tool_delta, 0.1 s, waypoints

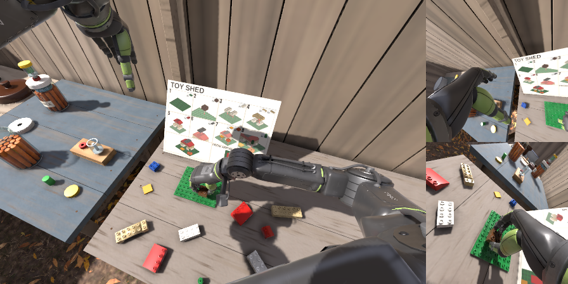R -34 602 285, 0 100 -1, -95 0 31, 25, tips 14 25 124, 22 65 125, 4 65 125, -10 43 56, -22 42 51. L -187 222 395, 0 100 0, 26 0 -96, 96, tips 15 12 123, 21 -106 124, 4 -106 125, -13 -107 122, -28 -104 102. Base. Camera 654, 0 77 64, 100 0 0

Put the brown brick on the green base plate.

R500500501500500500486t504542480i498478491m501479490r501499500l500500500 L500500500500500500500 B500500500
